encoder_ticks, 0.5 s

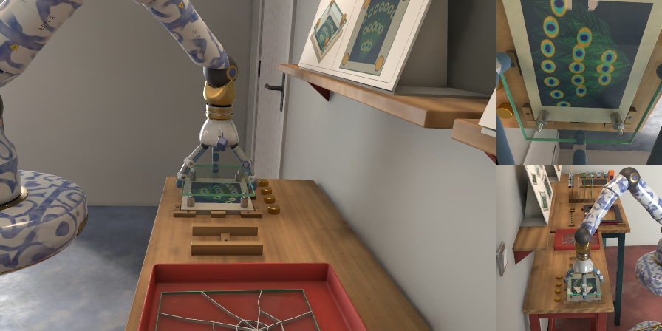R joints 6 37 37 103 -25 47 -111, 494 183 33, 1 6 -100, -89 46 2, 142, tips 0 -88 142, 73 57 138, -65 38 146. Torso joints 498. Base. Camera 462 -717 342, 11 95 -29, 99 -10 6
2119,2468,2464,3222,1760,2580,785,142,0,-88,142,73,57,138,-65,38,146,498,0,0,2048

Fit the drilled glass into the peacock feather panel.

2115,2474,2459,3224,1754,2572,790,140,0,-54,149,46,24,149,-55,32,148,498,0,0,2048
